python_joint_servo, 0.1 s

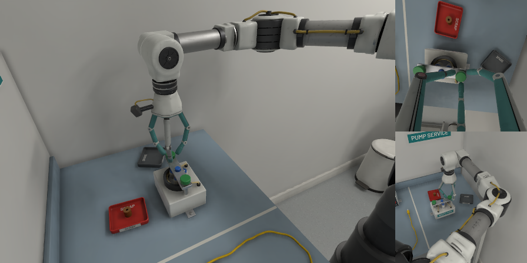R joints 85 16 -87 71 -96 89 -63, 582 31 119, 0 0 -100, 47 -88 0, 33, tips 0 -23 199, 20 11 200, -20 12 200. Torso joints 443. Base. Camera 296 476 550, 34 -76 -56, -91 -41 0
arm.servo_j([1.478, 0.278, -1.516, 1.235, -1.677, 1.562, -1.107])
arm.gripper.move(0.033)
arm.move_thumb(0.000, -0.023, 0.199)
arm.move_index(0.020, 0.011, 0.200)
arm.move_middle(-0.020, 0.012, 0.200)
torso.move(0.443)
base.move(0.000, 0.000, 0.000)

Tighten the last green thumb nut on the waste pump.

arm.servo_j([1.485, 0.278, -1.529, 1.232, -1.663, 1.552, -1.693])
arm.move_middle(-0.019, 0.012, 0.200)
